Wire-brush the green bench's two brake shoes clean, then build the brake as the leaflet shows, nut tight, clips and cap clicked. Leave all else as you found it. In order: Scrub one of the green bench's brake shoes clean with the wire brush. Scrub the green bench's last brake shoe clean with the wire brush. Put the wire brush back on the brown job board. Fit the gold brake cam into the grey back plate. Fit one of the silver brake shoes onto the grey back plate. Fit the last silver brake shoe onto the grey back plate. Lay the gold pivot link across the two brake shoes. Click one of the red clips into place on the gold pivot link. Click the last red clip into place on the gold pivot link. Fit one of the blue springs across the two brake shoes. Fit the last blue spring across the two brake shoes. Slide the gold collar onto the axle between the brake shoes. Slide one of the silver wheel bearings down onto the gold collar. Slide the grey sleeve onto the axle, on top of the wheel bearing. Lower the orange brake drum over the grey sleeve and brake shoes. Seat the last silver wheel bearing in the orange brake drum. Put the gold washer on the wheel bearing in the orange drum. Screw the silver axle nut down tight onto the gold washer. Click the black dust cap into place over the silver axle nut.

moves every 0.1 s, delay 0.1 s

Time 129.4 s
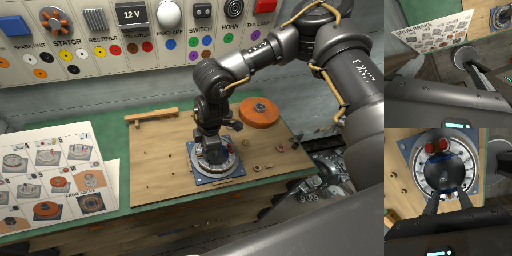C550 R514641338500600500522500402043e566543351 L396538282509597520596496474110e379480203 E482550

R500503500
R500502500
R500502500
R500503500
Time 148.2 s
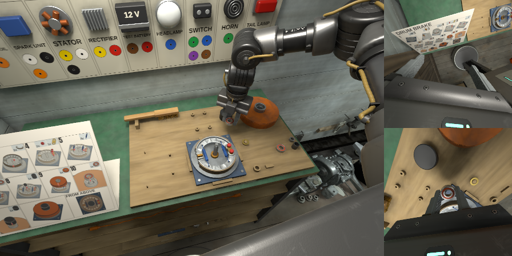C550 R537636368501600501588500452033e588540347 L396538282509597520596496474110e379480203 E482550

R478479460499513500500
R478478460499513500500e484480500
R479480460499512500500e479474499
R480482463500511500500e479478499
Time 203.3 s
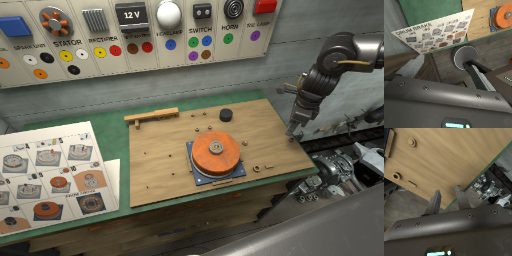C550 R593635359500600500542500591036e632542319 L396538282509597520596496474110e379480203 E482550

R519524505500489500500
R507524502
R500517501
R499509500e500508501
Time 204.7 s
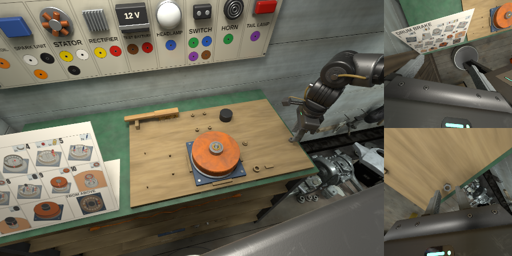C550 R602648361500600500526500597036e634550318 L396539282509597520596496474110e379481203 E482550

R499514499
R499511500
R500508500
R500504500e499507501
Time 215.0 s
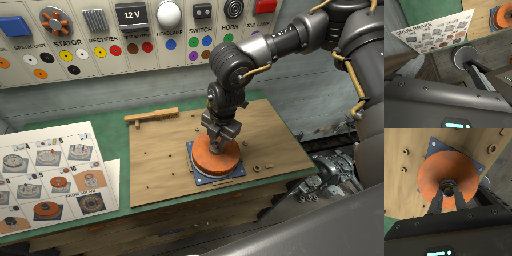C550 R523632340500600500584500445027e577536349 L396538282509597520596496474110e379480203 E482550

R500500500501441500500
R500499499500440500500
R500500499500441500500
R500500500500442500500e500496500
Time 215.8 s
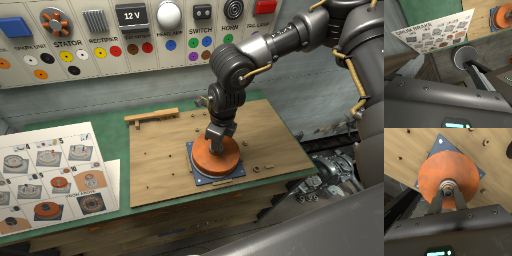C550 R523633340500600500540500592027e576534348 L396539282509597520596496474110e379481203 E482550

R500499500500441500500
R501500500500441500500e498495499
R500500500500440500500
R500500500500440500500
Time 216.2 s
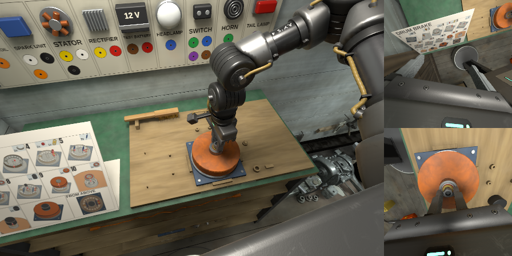C550 R523633340500600500455500589027e575532348 L396539282509597520596496474110e379480203 E482550

R500500500500440500500
R500500500500441500500e497495499
R500500500500454500473
R500499500500477500500
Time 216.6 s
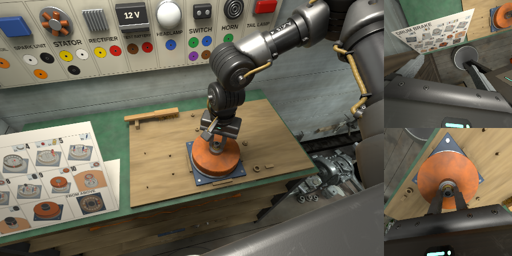C550 R523632340500600499403500525027e574530348 L396538282509597520596496474110e379480203 E482550

R500499500500494500500
hold
R500500500500513500500
R500500500500536500500
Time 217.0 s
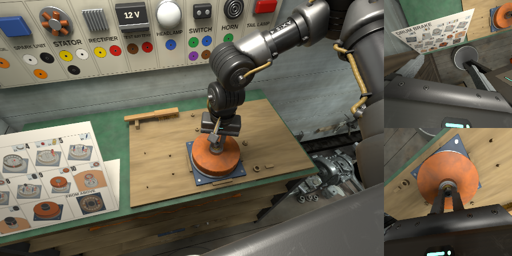C550 R523632340500600499401500515018e574530348 L396538282509597520596496474110e379480203 E482550

R500500500500553500500e503502501
R500500500500558500500
R500500500500559500500
R500500500500560500500e502503500
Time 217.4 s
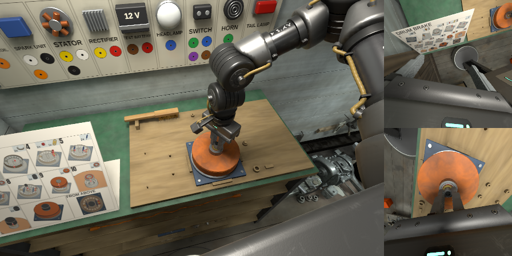C550 R523633340500600499438500579018e574531348 L396539282509597520596496474110e379481203 E482550

R500500500500560500500
R500500500500560500500
R500500500500559500500e502503501
R500500500500559500500
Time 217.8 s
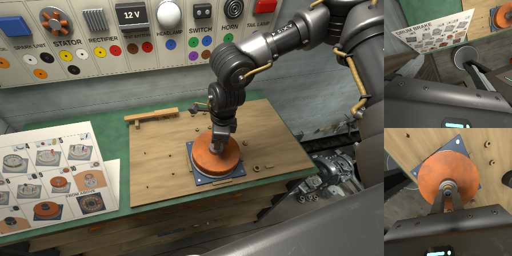C550 R523633340500600500521500598018e575533348 L396538282509597520596496474110e379480203 E482550

R500500500500560500500
R500500500500560500500e500501500
R500500500500559500500
R500500500500560500500
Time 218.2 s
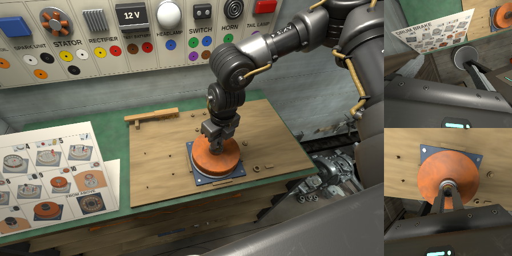C550 R523633340500600500588500547018e576534348 L396539282509597520596496474110e379480203 E482550

R500500500500560500500
R500500500500560500500e502502501
R500500500500559500500
R500500500500558500500
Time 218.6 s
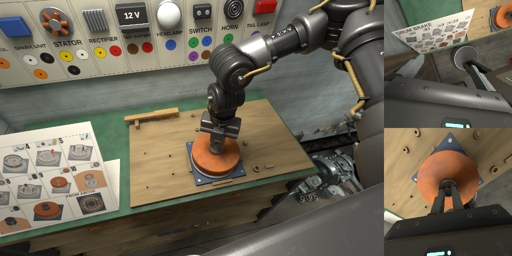C550 R523633340500600500592500462018e576536349 L396539282509597520596496474110e379481203 E482550

R500500500500559500500e500501500
R500500500500560500500
R500500500500559500500
R500500500500559500500
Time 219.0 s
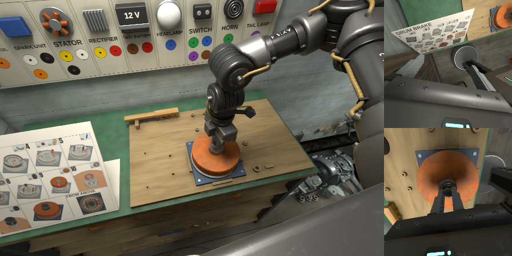C550 R523633340501600500530500405018e576537349 L396539282509597520596496474110e379480203 E482550

R500500500500559500500e501501500
R500500500500559500500
R500500500500547500500
R500500500500523500500
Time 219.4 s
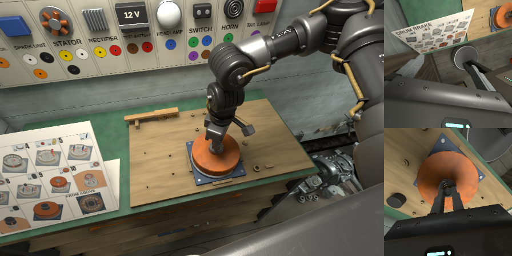C550 R523633340501600500448500415018e577538349 L396538282509597520596496474110e379480203 E482550

hold
hold
R500500500500500500510
R500500500500500500509
hold
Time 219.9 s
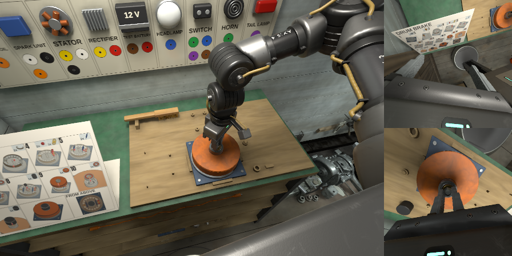C550 R523633340501600500439500421018e577539349 L396538282509597520596496474110e379480203 E482550

hold
R501499500500496500500
R501499500500476500500
R500500500500454500500
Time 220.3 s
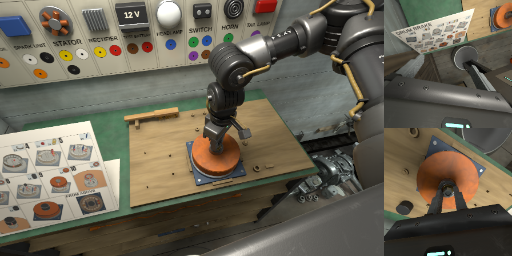C550 R523633340501600500440500420027e577539349 L396538282509597520596496474110e379480203 E482550

R500500500500443500500e499495500
R500500500500440500500
R500500500500440500500
R500500499500441500500e497496499
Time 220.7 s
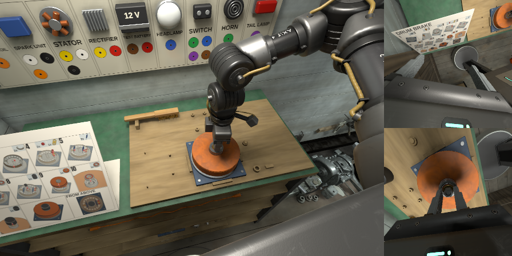C550 R523633340500600500512500401027e577538349 L396539282509597520596496474110e379480203 E482550

R500500500500442500500
R500500500501441500500
R500500500501440500500e499496500
R500500500500441500500
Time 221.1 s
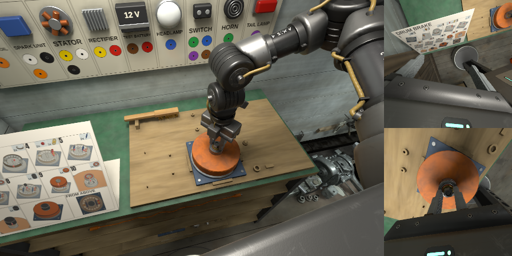C550 R523633340500600500584500445027e576536349 L396538282509597520596496474110e379480203 E482550

R500499500500441500500
R500500500500441500500e500496499
R500500500500441500500
R500500500500441500500
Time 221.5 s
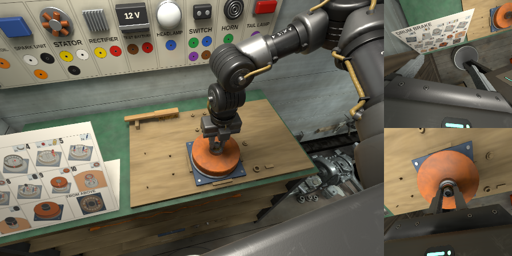C550 R523633340500600501596500529027e576535348 L396539282509597520596496474110e379481203 E482550

R500499500500441500500e498495499
R500500500500441500500
R500500500500440500500
R500500500500441500500
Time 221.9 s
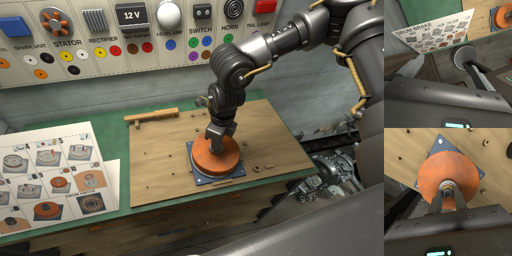C550 R523633340500600500539500592027e575533348 L396538282509597520596496474110e379480203 E482550

R500500500500441500500e497494499
R500500499500441500500
R500500499500440500500
R500499500500440500500
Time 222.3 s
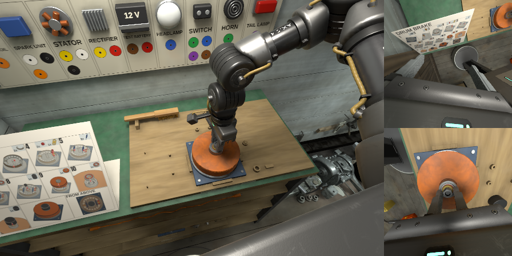C550 R523633340500600500455500589027e575532348 L396538282509597520596496474110e379480203 E482550

R500500501500441500500e497494499
R500500500500445500473
R500500499500465500500
hold
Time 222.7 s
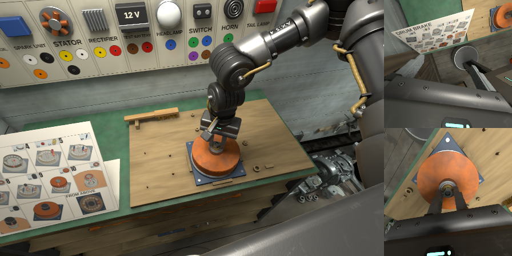C550 R523633340500600499403500524027e574530348 L396538282509597520596496474110e379480203 E482550

hold
hold
hold
R500500501500504500500
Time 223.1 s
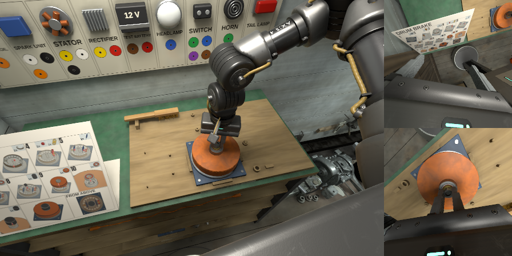C550 R523633340500600499401500514018e574530348 L396538282509597520596496474110e379480203 E482550

R500500501500524500500
R500500501500546500500
R500500501500557500500
R500500501500559500500e503502501
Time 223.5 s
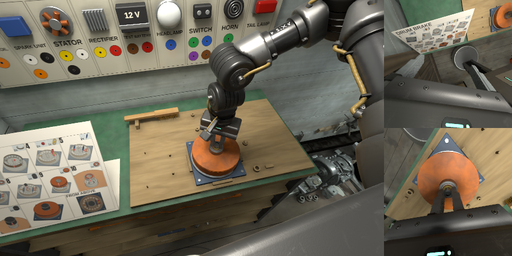C550 R523633340500600499411500546018e574531348 L396538282509597520596496474110e379480203 E482550

R501500500500559500500
R501500500500560500500
R501500500500560500500e502503500
R501500500500560500500
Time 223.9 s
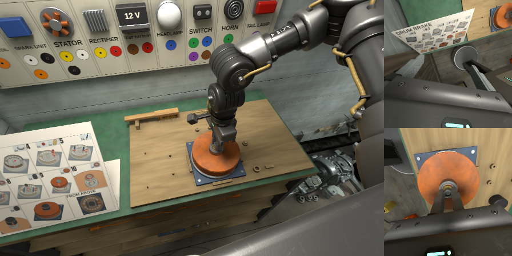C550 R523633340500600500477500597018e576533348 L396539282509597520596496474110e379481203 E482550

R501500500500560500500
R501500500500560500500e500501500
R501500500500559500500
R501500500500559500500
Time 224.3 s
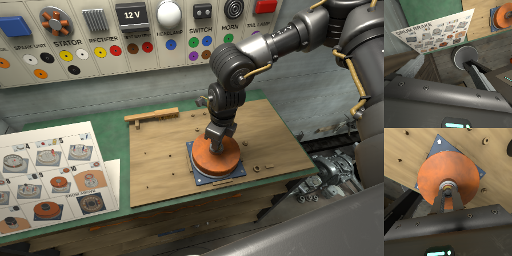C550 R523633340500600500561500579018e576534348 L396538282509597520596496474110e379480203 E482550

R501500500500559500500
R500500500500558500500e501503501
R500500500500559500500
R500500499500560500500
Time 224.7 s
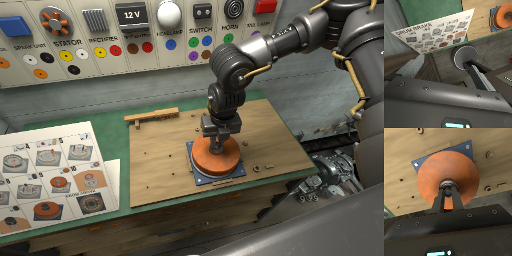C550 R523633340500600500600500505018e576536348 L396538282509597520596496474110e379480203 E482550

R500500499500560500500e499501500
R500500499500559500500
R500500500500559500500
R500500500500559500500
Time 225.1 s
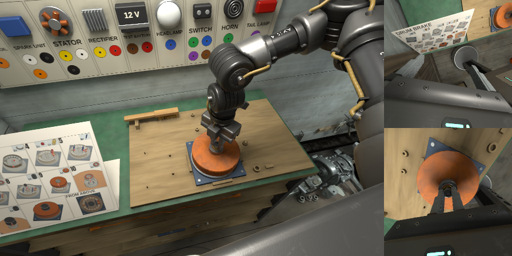C550 R523633340501600500568500427018e576536349 L396538282509597520596496474110e379480203 E482550

R500500500500559500500e502502501
R500500500500559500500
R500500500500559500500
R500500500500556501500e501502499
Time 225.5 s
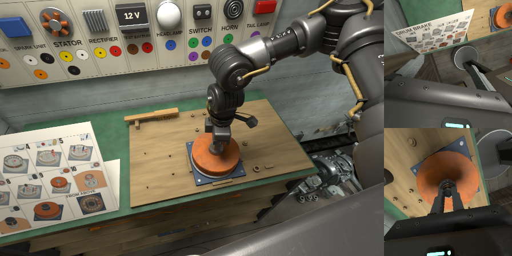C550 R523634340501600500488500401018e577539349 L396539282509597520596496474110e379481203 E482550

R500500500500535500500
R500500500500514500500
hold
hold
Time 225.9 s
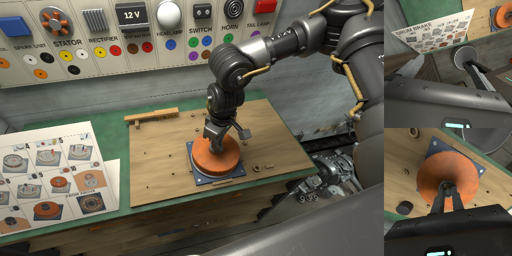C550 R523633340501600500439500421018e577539349 L396538282509597520596496474110e379480203 E482550

R500500500500500500510
R500500500500500500509
hold
hold
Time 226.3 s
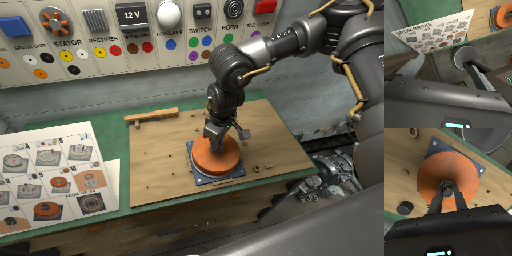C550 R523633340501600500438500421027e577539349 L396538282509597520596496474110e379480203 E482550

R500500500500496500500
R500500500500475500500
R500500500500453500500
R500500500500444500500
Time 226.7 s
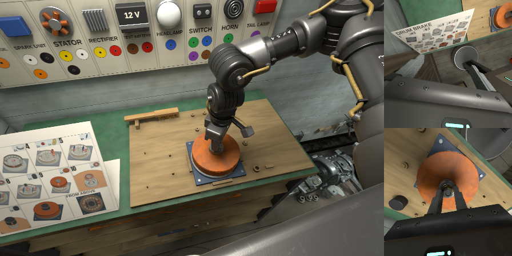C550 R523633340501600500460500409027e577539349 L396538282509597520596496474110e379480203 E482550

R500500500500441500500e500495500
R500499500500440500500
R500499500501441500500
R500500500500441500500e500496500
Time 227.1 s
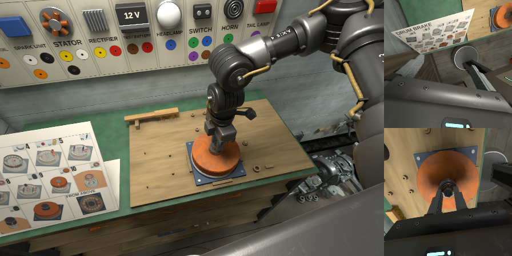C550 R523633340501600500543500410027e577538349 L396539282509597520596496474110e379480203 E482550

R500500500500440500500
R500500500500441500500
R500500500500440500500e499496499
R500500500500441500500
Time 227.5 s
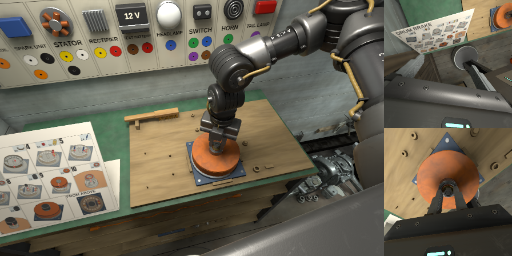C550 R523634340500600500597500475027e576537349 L396539282509597520596496474110e379481203 E482550

R500500500501441500500
R500500499500440500500e500495500
R500500500500441500500
R500500500500441500500
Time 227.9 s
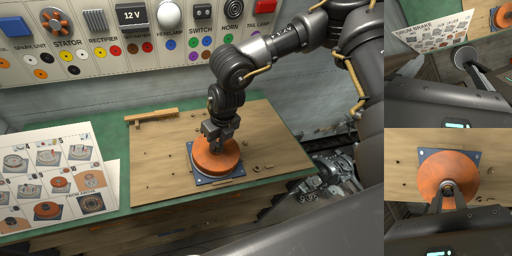C550 R523633340500600500581500558027e576535348 L396539282509597520596496474110e379481203 E482550

R500500500500441500500e499496499
R500500500500441500500
R500499500500441500500
R501499500500441500500e499496499
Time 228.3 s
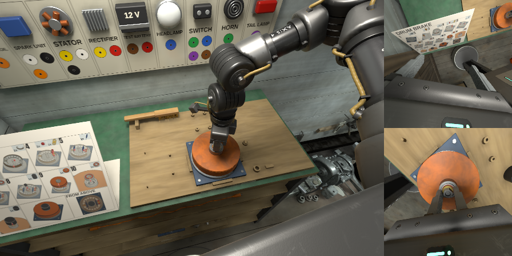C550 R523633340500600500508500600027e575533348 L396538282509597520596496474110e379480203 E482550

R500500500500440500500
R500500500500441500500
R500500500500441500500e497494499
R500500500500441500500
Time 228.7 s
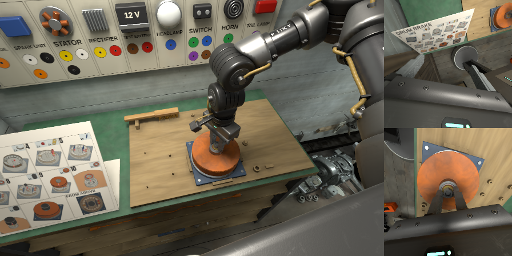C550 R523633340500600500429500570027e575532348 L396538282509597520596496474110e379480203 E482550

R500500500500445500473
R500500499500465500500
R500500500500487500500
R500500500
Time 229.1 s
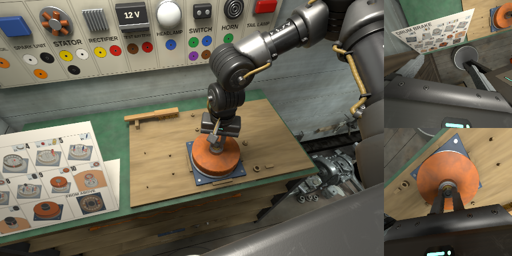C550 R523633340500600500401500514019e574530348 L396538282509597520596496474110e379480203 E482550

R500500500500504500500
R500500500500525500500
R500500500500547500500e503502501
R500500500500556500500
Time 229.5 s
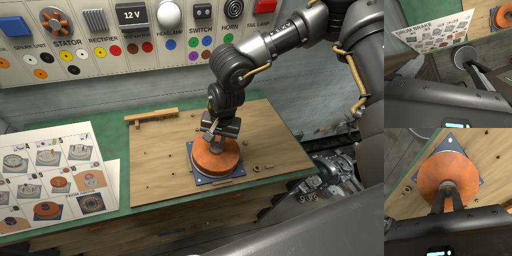C550 R523633340500600499407500537018e574531348 L396538282509597520596496474110e379480203 E482550

R500500500500558500500
R500500500500560500500e501501500
R500500500500560500500
R500500500500560500500
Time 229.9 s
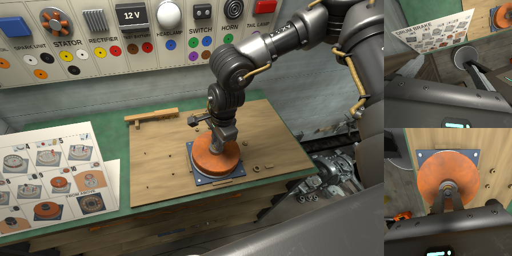C550 R523633340500600500467500595018e575532348 L396539282509597520596496474110e379480203 E482550

R500500500500560500500
R500500500500559500500e503503501
R500500500500559500500
R500500500500559500500
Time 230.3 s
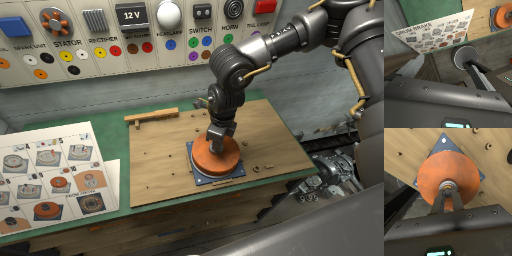C550 R523634340500600500552500585018e575534348 L396539282509597520596496474110e379481203 E482550

R500500500500559501500e502503500
R500500500500560500500
R500500500500560500500
R500500500500558500500e500501500
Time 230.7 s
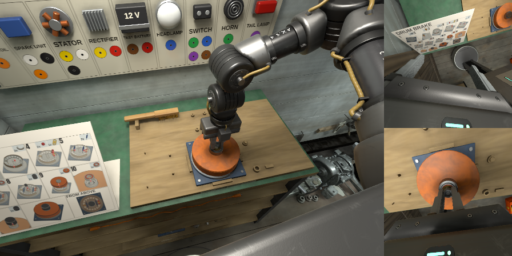C550 R523634340500600500599500515018e576536349 L396539282509597520596496474110e379480203 E482550

R500500500500559500500
R500500500500559500500
R500500500500559500500
R500500500500560500500e502502501
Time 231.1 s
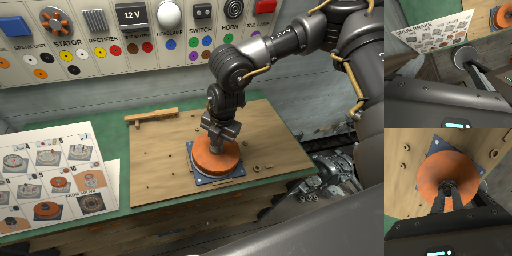C550 R523633340501600500576500435018e576537349 L396538282509597520596496474110e379480203 E482550

R500500500500560500500
R500500500500559500500
R500500500500559500500e501502500
R500500500500559500500
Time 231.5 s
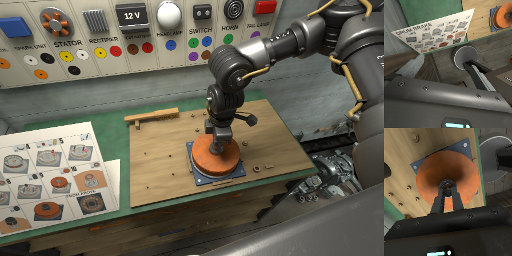C550 R523634340501600500498500400018e577539349 L396539282509597520596496474110e379481203 E482550

R500500500500556500500
R500500500500535500500
hold
R500500500500502500500
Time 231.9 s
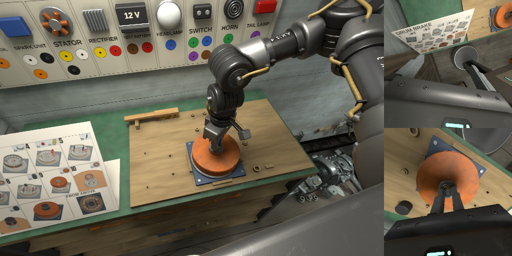C550 R523634340501600499439500421018e577540349 L396538282509597520596496474110e379480203 E482550

hold
hold
R500500500500500500510
R500500500500500500509
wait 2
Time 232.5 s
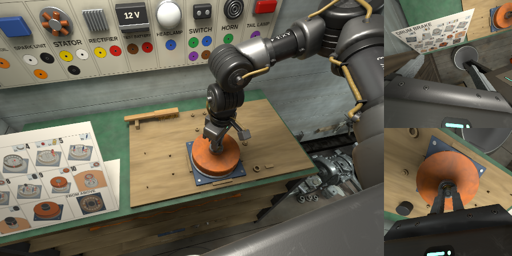C550 R523634340501600499439500421018e577540349 L396538282509597520596496474110e379480203 E482550

R500500500500496500500
R501500500500476500500
R501500500500454500500e498494499
R500500500500443500500
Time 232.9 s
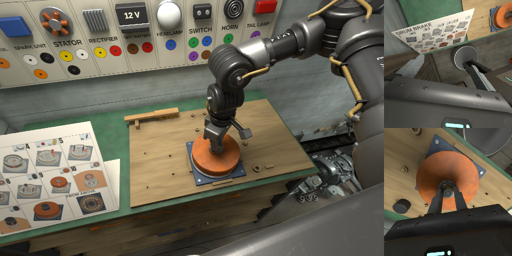C550 R523634340501600499450500413027e577540349 L396539282509597520596496474110e379480203 E482550

R499499500500441500500
R500499500500441500500
R500500500500440500500e499495500
R500500500500440500500
